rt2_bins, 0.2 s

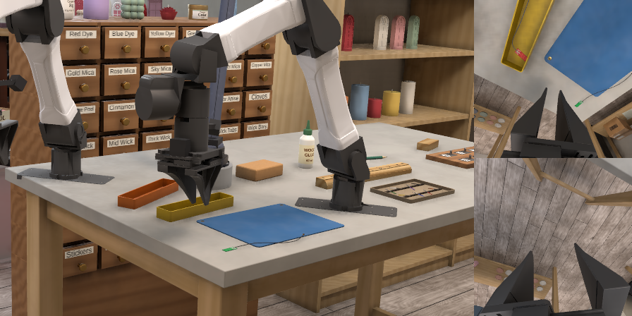R 400 -296 115, -4 0 -100, 3 100 0, 75. L 311 64 59, 6 2 -100, 19 98 3, 22. Camera 1592 392 432, -95 -20 -22, -22 98 5

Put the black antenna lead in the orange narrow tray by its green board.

0 128 128 128 128 128 128 0 148 146 127 127 131 98 180
